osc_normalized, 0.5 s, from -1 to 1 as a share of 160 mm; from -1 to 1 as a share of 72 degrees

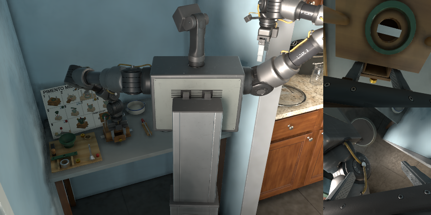R 161 -280 644, 0 0 -100, 92 -38 0, 110. L 356 424 33, 0 0 -100, 39 -92 0, 56. Base. Camera -1101 55 1201, 83 6 -55, 6 -100 -3

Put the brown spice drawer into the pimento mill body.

[0.000, 0.000, 0.000, 0.000, 0.000, 0.000, -1.00, 0.016, 0.005, -0.005, 0.001, -0.001, 0.001, -0.41, 0.000, 0.000, 0.000]
